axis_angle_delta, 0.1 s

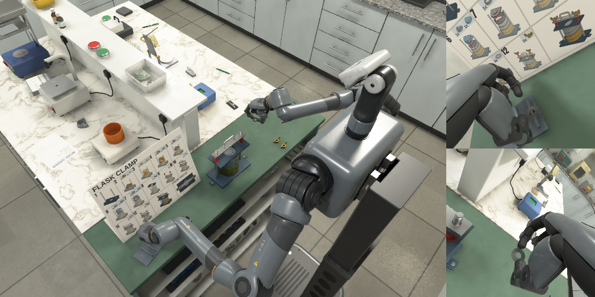R 514 -133 1098, 1 -6 -100, 100 1 1, 8, tips 17 29 108, 25 63 109, 6 45 65, -13 42 58. L 446 512 944, 0 0 -100, -98 -21 0, 17, tips 17 -23 107, 26 -70 109, 6 -44 75, -13 -40 67. Base. Camera -144 700 2180, 46 -44 -78, -69 -72 0

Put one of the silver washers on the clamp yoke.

right position: -0.6 4.9 2.0; rotation: 0.97 0.02 0.23 2.2; gripper: 0.0; thumb: 0.1 0.4 -0.1; index: 0.0 -0.3 -0.1; middle: 0.0 0.0 0.1; ring: 0.0 0.0 0.0
left position: 0.0 0.0 0.0; gripper: 1.7; thumb: 0.0 0.0 0.0; index: 0.0 0.1 0.0; middle: 0.0 0.0 0.0; ring: 0.0 0.0 0.0
base: 0.0 0.0 0.0
